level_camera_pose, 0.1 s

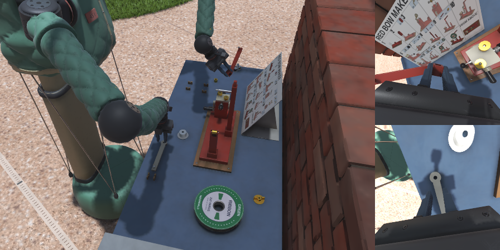R -123 1069 996, 0 100 0, 98 0 -22, 25. L 209 889 1299, 64 77 3, -66 56 -50, 23. Base. Camera 1131, 0 70 72, 100 0 0
R469767499500600500598500478025 L552722575564577503434556450023 B500500500

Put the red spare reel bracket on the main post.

L552718569567574501431563464000
